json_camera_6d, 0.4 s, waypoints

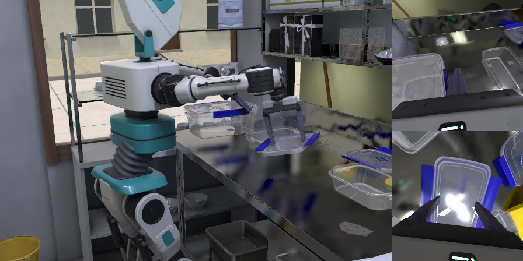R 358 37 1707, 23 96 15, 88 -14 -46, 110. L 262 -105 2172, 73 63 28, 26 12 -96, 0. Camera 592, -3 -97 -25
{"right": {"position": [0.358, 0.037, 1.707], "rotation": [0.417, -0.233, 0.878, 0.879, -0.142, -0.455], "gripper": 0.110}, "left": {"position": [0.262, -0.105, 2.172], "rotation": [0.632, -0.771, 0.080, 0.263, 0.117, -0.958], "gripper": 0.000}}

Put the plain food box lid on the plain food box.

{"right": {"position": [0.355, 0.006, 1.788], "rotation": [0.615, -0.216, 0.758, 0.775, -0.013, -0.632], "gripper": 0.123}, "left": {"position": [0.262, -0.106, 2.171], "rotation": [0.635, -0.769, 0.073, 0.254, 0.118, -0.960], "gripper": 0.000}}
